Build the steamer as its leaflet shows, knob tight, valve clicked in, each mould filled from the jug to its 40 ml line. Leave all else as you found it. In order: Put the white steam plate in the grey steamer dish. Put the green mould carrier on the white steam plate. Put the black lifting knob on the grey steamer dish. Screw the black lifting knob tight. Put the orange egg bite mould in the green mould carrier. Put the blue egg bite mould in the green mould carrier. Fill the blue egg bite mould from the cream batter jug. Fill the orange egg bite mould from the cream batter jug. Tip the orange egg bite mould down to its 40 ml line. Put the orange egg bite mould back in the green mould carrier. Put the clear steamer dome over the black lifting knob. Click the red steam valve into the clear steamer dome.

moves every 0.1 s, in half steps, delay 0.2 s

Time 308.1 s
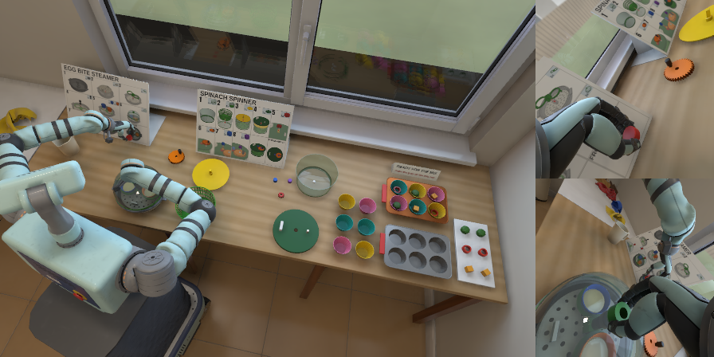C559 R371806426501600499445501584025t512518605i518556605m503556605e449778374 L352815485500600500433500425017t514477604i518446605m504447605e278754426

Rt502519495i499490497m501496498
hold
hold
hold
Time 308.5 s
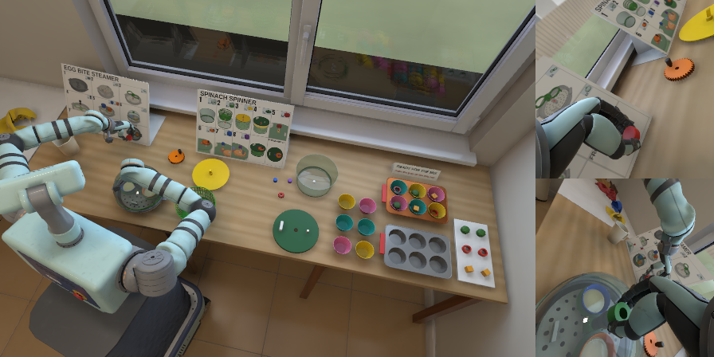C559 R371806426501600499445501584025t513518605i518556605m503556605e449778374 L352815485500600500433500425017t514477604i518446605m504447605e278754426

hold
R499498497
R501500496
R501502496
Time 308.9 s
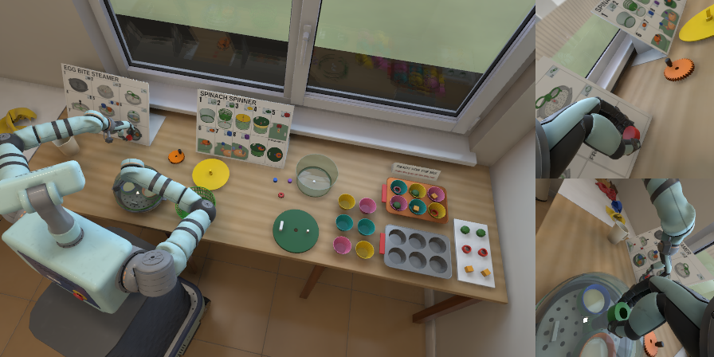C559 R371806426501600499445501584025t513518605i517556605m503556605e449778374 L352815485500600500433500425017t514477604i518446605m504447605e278754426

R502500494
R504500495
R504500495
hold
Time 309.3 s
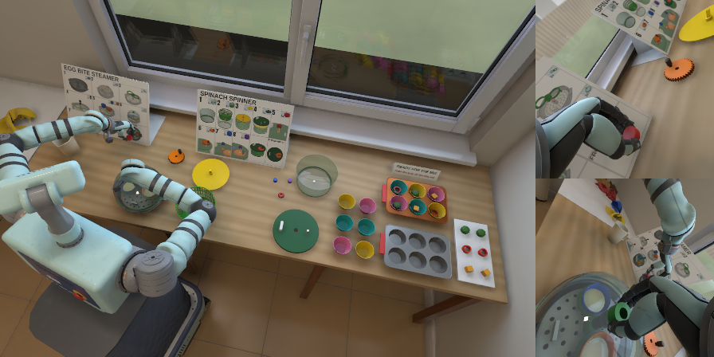C559 R372806425500600499445501584025t513518605i517556605m503556605e449778374 L352815485500600500433500425017t514477604i518446605m504447605e278754426

R504500495
R504500493
R504502493
Rt501516496m501494499
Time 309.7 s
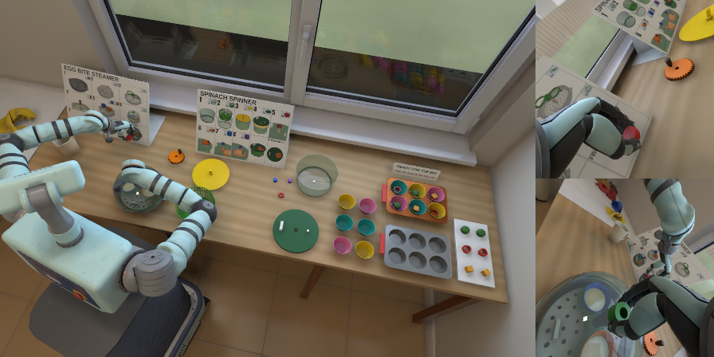C559 R372806425500600499445501584025t513519604i517557605m503557605e450778374 L352815485500600500433500425017t514477604i518446605m504447605e278754426

R501502496
R501502498
R499502497
Lt501483495i499512496m500505498
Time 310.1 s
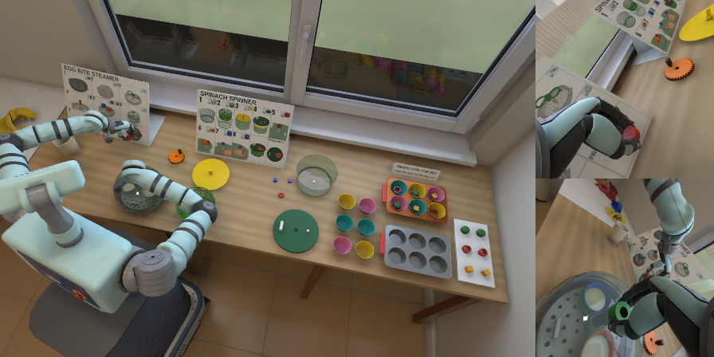C559 R372806425500600500445500584025t513520604i517558605m504558605e450778374 L352815485500600500433500425017t514477604i518446605m504447605e278754426

hold
hold
hold
R501500496
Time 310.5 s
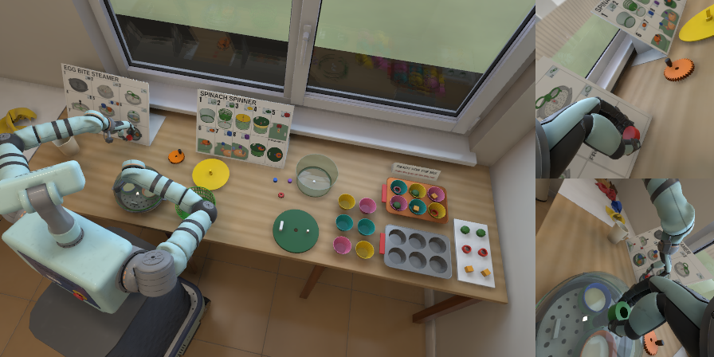C559 R372806425500600500445500584025t513520604i517557605m504557605e450778374 L353815485500600500433500425017t513477604i518446605m503447605e278754426

hold
hold
R504500495
R506500494
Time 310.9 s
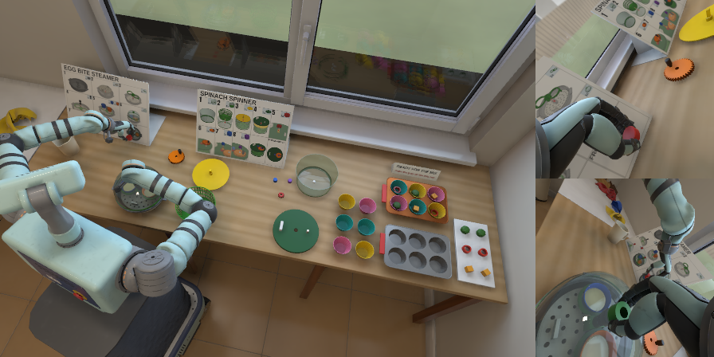C559 R372806425500600500445501584025t513520604i517557605m504557605e450778374 L352815485500600500433500425017t513477604i518446605m503447605e278754426

hold
R506500496
R508500494
R510500495
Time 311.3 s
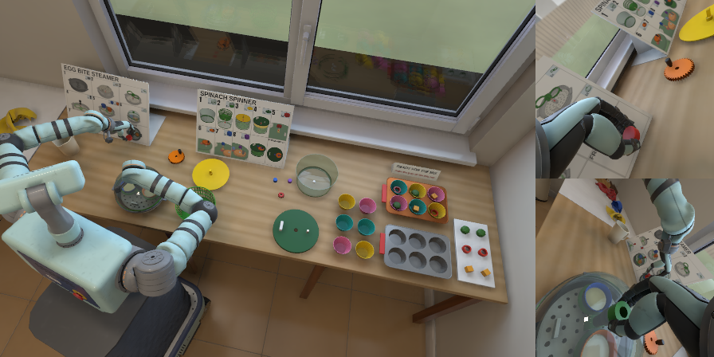C559 R372807425500600499445501584025t513520604i517558605m504557605e451778374 L352815485500600500433500425017t513477604i518446605m503447605e278754426

hold
R508502496
R505502497
R501502498
